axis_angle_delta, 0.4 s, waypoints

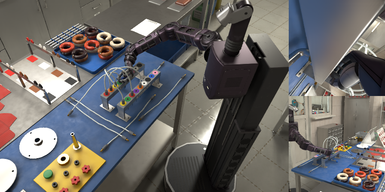R 528 -219 115, 77 56 -30, -59 81 0, 18, tips 10 23 104, 14 55 104, 1 54 105, -8 36 47, -18 35 43. Base. Camera 475 811 1077, -5 -68 -73, -100 8 0

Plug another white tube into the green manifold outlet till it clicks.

position: 0.2 0.1 0.9; rotation: 0.81 -0.59 0.01 0.9; gripper: 1.9; thumb: 0.2 -0.1 0.0; index: 0.5 0.1 0.1; middle: 0.4 0.1 0.0; ring: 0.0 -0.2 0.6; little: 0.0 -0.2 0.4
base: 0.0 -0.1 0.0
